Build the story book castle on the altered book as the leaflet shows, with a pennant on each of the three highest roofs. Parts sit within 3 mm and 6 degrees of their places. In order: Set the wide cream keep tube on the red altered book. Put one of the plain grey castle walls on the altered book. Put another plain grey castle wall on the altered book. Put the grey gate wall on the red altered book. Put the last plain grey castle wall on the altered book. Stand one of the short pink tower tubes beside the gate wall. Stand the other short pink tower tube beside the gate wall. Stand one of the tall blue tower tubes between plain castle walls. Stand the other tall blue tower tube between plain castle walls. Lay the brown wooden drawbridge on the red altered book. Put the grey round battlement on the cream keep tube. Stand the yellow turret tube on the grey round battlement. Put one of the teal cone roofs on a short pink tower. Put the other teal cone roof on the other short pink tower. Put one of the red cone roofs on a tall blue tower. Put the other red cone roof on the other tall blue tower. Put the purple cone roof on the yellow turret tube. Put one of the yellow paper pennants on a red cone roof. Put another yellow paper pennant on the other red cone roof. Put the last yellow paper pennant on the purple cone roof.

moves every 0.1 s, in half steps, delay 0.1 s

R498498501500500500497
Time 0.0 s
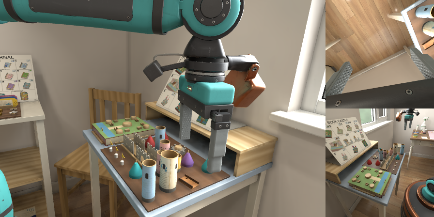C517 R518545334500600500472500596110

R496490506
R494476516500498500497
R490466543500492500500
R483466575500484500497
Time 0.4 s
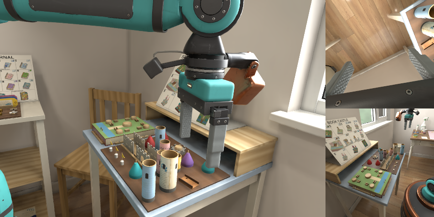C517 R517543336500600500471500596104

R477478604500478500500
R473490622500474500497
R472504629500472500500
R472516629502472499497
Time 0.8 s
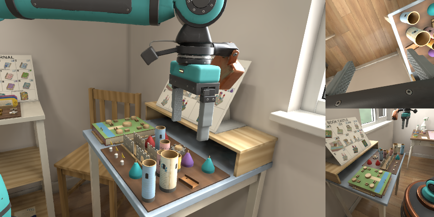C517 R514540354500600500458500591098

R474534624502472499500
R474550617502472499497
R476572603502472499500
R480590587502472499497
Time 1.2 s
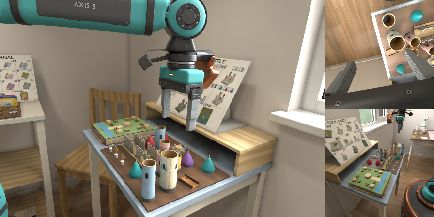C517 R510548374500600499444501583092

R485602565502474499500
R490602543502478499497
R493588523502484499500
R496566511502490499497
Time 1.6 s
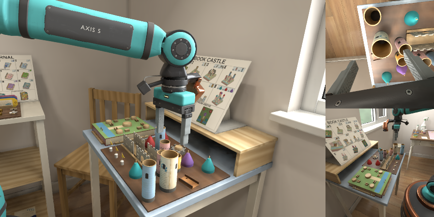C517 R508564383500600500434501575086

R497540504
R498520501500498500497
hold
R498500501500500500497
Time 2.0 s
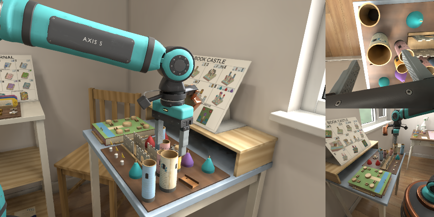C517 R508570383500600500432500573080

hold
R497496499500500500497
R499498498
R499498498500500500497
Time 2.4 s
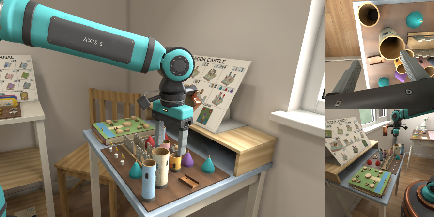C517 R508569383500600500432500573074

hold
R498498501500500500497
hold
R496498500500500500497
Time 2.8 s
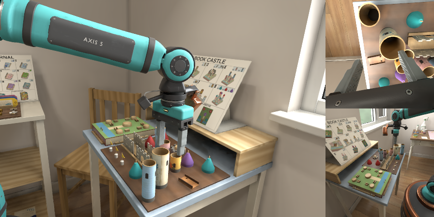C517 R508570384500600500432500573068

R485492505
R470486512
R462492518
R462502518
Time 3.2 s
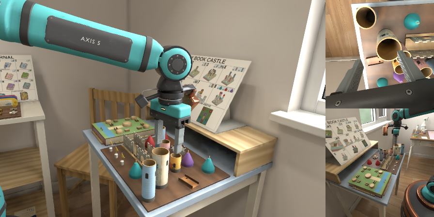C517 R505568385500600500432500573065

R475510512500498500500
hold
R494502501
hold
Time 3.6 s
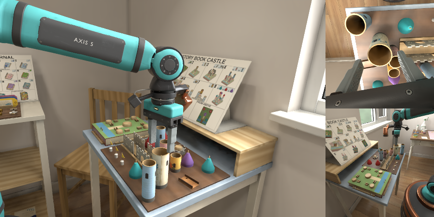C517 R502570387500600500431500573065

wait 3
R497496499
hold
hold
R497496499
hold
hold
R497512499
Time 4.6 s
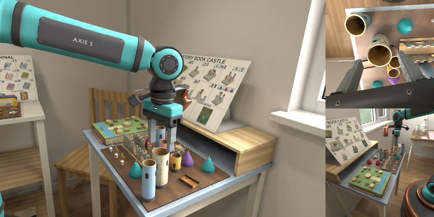C517 R501569387500600500431500573065

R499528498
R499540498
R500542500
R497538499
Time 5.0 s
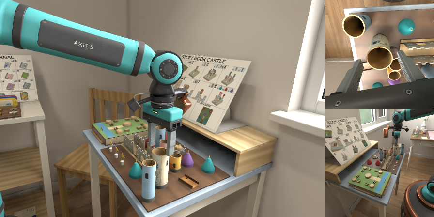C517 R502574387500600500431500573065

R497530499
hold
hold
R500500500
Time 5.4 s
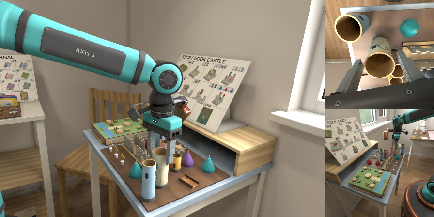C517 R501579386500600500431500573065

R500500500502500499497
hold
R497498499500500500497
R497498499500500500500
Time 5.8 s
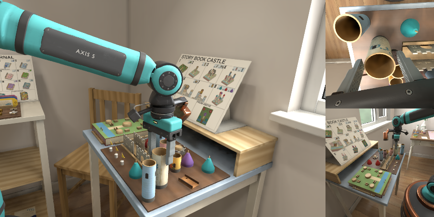C517 R502579387500600500431500573059

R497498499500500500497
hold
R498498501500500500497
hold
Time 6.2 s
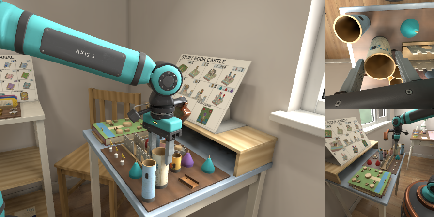C517 R501579386500600500431500573053

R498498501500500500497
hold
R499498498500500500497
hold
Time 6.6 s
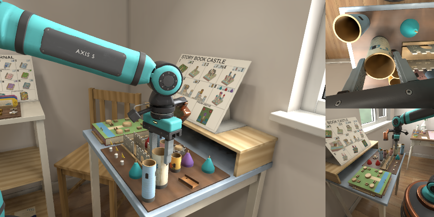C517 R501579387500600500431500573049

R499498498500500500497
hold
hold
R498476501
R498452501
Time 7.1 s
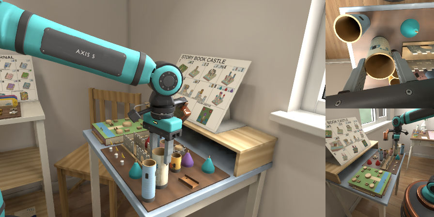C517 R502579386500600500431500573048

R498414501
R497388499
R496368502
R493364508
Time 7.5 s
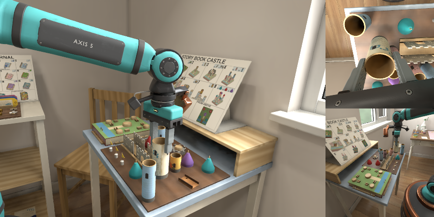C517 R502566387500600500431500573048

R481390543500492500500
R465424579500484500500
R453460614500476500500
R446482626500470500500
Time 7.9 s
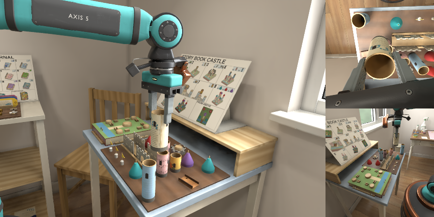C517 R498548394500600500428500569048

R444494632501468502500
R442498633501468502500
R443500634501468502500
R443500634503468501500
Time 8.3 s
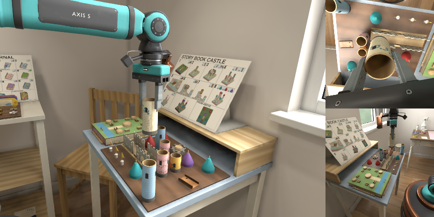C517 R490547416500600499417501555048

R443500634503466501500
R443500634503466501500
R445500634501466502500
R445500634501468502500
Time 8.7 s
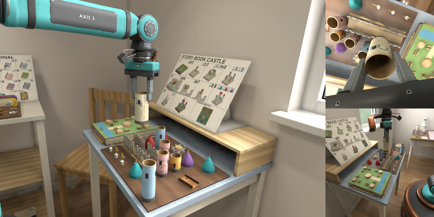C517 R481547438500600500408500539048

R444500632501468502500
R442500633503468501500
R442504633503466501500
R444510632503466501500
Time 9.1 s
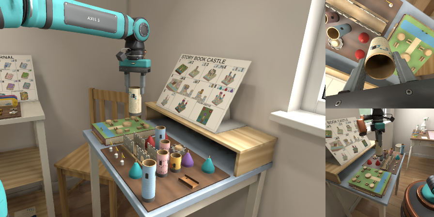C517 R472547459500600499402500521048

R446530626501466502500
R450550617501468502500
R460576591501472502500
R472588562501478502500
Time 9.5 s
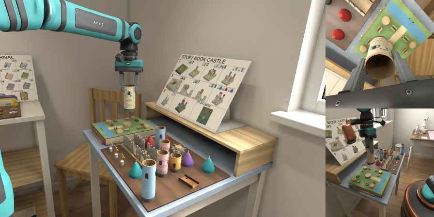C517 R464552480500600499400500502048

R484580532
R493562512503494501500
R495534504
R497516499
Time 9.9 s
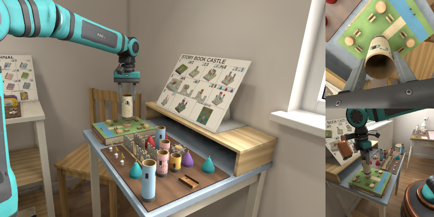C517 R462565486499600500400499495048

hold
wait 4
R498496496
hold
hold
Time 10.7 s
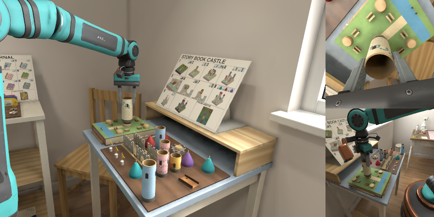C517 R461566486499600500400499495048

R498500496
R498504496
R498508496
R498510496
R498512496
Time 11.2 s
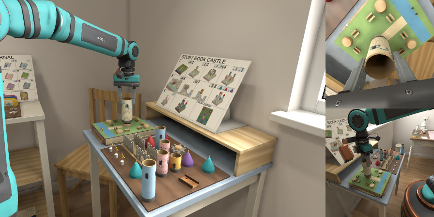C517 R461567486499600500400499495048

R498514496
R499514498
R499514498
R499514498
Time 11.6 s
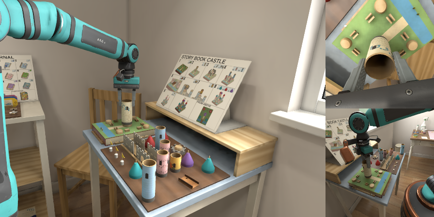C517 R461570486499600500400499495048

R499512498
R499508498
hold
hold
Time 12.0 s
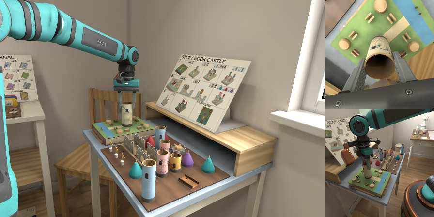C517 R461572486499600500400499495048

R498498496
R498496496500500500511
hold
hold
hold
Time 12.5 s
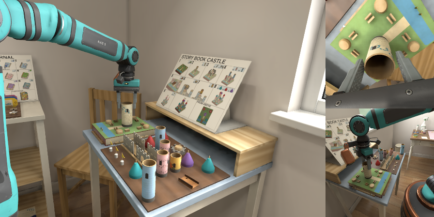C517 R461572486499600500400499495059

R499494498
R499478498
R500456496500498500500
R505424482500492500500
R515406462500486500497
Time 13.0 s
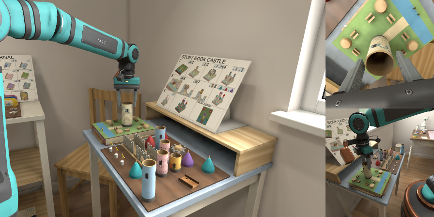C517 R462567485499600500400499493059

R529418426499478498500
R541444398499472498497
R550478378499468498500
R553500372500468500497
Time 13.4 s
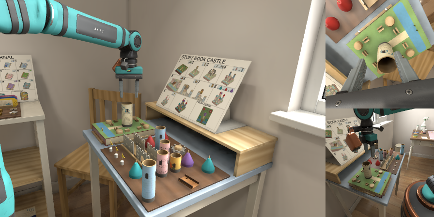C517 R467556471500600500402500479053

R553520372500468500500
R552540377499466498497
R546564389499466498500
R538586404497466499497
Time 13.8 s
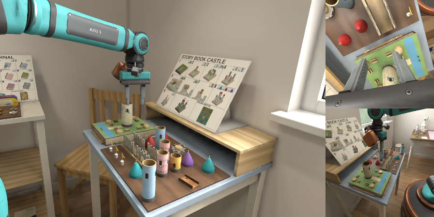C517 R476561451500600501408500461047

R528600429497470499500
R519604453499474498497
R510586475499482498500
R505564487499488498497
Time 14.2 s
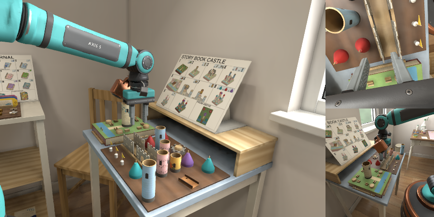C517 R480578442500600500415500447041

R500534496
R499514498500498500497
hold
R499500498500500500497
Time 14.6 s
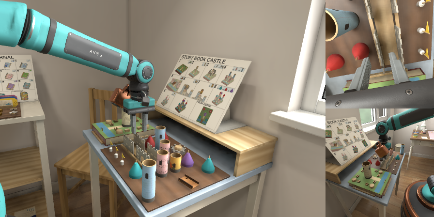C517 R480582441500600500417500445035

hold
R497498499500500500497
hold
R497498499500500500497
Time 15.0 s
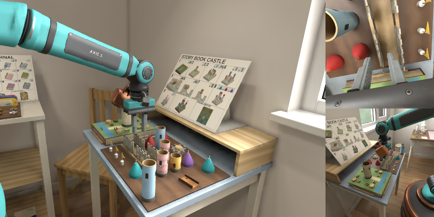C517 R480582441500600500417500445029

R499498498
R499498498500500500497
hold
R499500498500500500497
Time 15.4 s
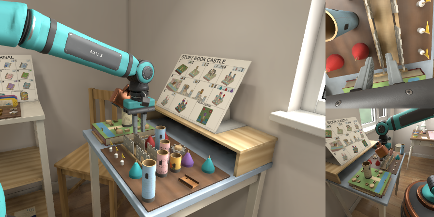C517 R480582441500600500417500445023

R499512498
R499524498502502499500
R499534498
R499534498
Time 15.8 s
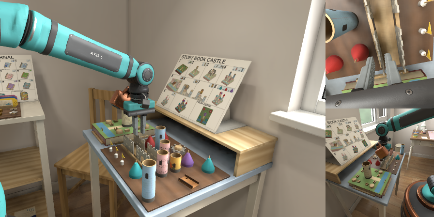C517 R480586441500600500416500445020

R500530500500500500500
R499524498
R499514498
hold
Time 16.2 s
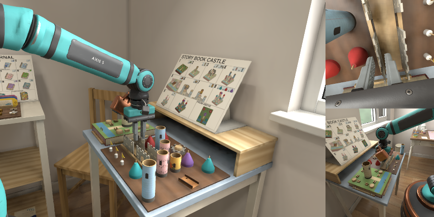C517 R480591441500600500416500445020

hold
R497498499500500500497
hold
hold
R499498498500500500497
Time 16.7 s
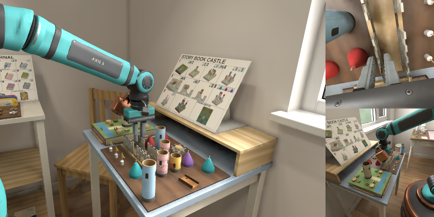C517 R480591441500600500416500445017

hold
R500498500500500500497
hold
R499498498500500500497
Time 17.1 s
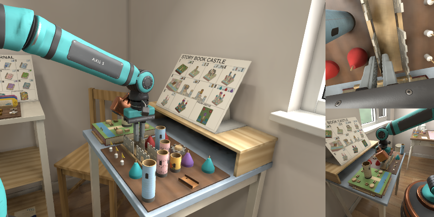C517 R480591441500600500416500445011

hold
R499496498502500499497
hold
hold
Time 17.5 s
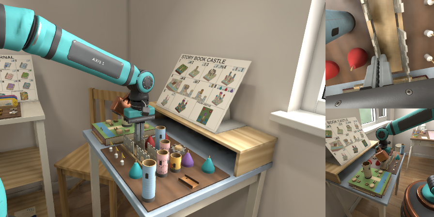C517 R480591441500600500416500445002

hold
hold
R497478499500500500507
R496456497500502500500
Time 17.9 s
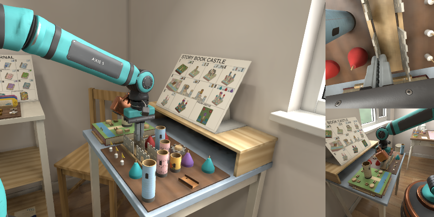C517 R480590441500600500416500445002

R492422497500512500500
R485398496500524500500
R473386495500536500500
R462384496500542500500
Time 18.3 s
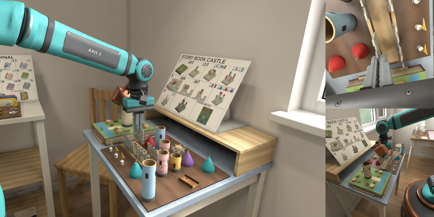C517 R479576441500600500411500455003

R451388499500546500500
R443392506500548500500
R434400514500548500500
R428408526500548500500
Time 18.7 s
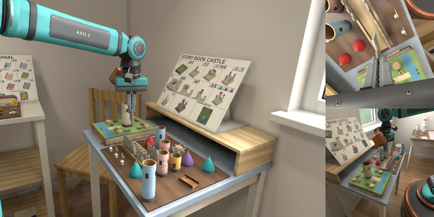C517 R470558442501600500402501480003

R426420540500548500500
R426432554501548502500
R431450569501548502500
R436464582503548501500
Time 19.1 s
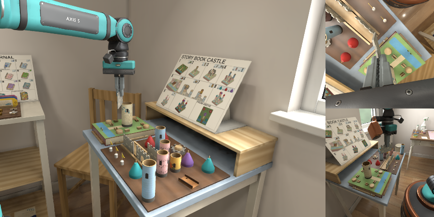C517 R458546450501600500400501508003

R445482593503548501500
R454492602502546499500
R465506611503546501500
R474516617500548500500
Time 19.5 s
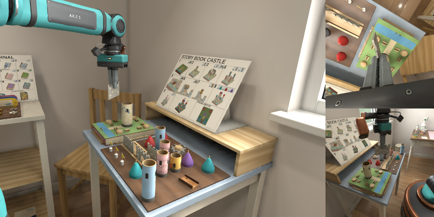C517 R450544466501600500406501534003

R483532617503548501500
R493546614500548500500
R502562606503548501500
R507576597502548499500
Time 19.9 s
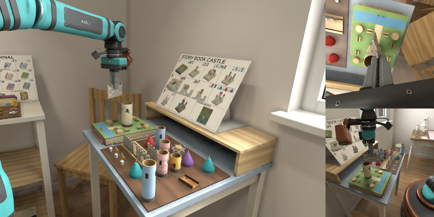C517 R449551486500600499419501559003

R512588579502548499500
R513596563502546499500
R512598543502540499500
R511596528502532499500
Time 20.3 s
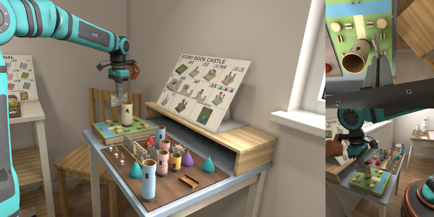C517 R451567498500600500438501578003

R507580514502522499500
R503558505
R500532500
hold
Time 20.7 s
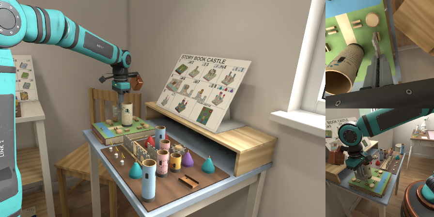C517 R452578500501600500445500584003

hold
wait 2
R498500496
R498504496
R498510496
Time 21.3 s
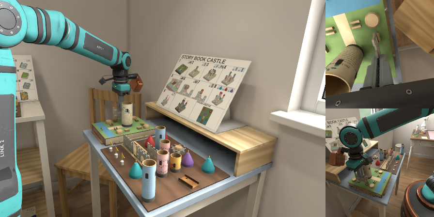C517 R452579500501600500445500584003

R499512498
R499516498
R499516498
R499516498
